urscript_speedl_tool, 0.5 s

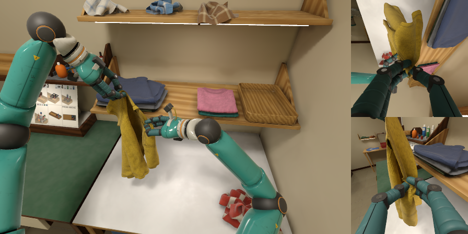R -99 406 492, -80 32 51, 54 1 84, 0, tips 0 -7 145, 12 2 147, -12 9 145. L -181 280 503, 46 84 27, 2 -32 95, 0, tips 0 4 146, 12 -4 148, -12 -4 147. Base. Camera 1601, -1 60 80, 100 1 0

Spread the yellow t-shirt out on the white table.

speedl(in_tool([-0.002, -0.001, 0.006, 0.00, 0.00, 0.00]), a=5) # right
rq_move(255) # right
set_thumb([0.000, -0.018, 0.009]) # right
set_index([0.000, 0.018, 0.009]) # right
set_middle([0.000, 0.013, 0.007]) # right
speedl(in_tool([0.000, 0.000, 0.000, 0.00, 0.00, 0.00]), a=5) # left
rq_move(255) # left
set_thumb([0.000, 0.000, 0.000]) # left
set_index([0.000, 0.000, 0.000]) # left
set_middle([0.000, 0.000, 0.000]) # left
set_base([0.000, 0.000, 0.000])
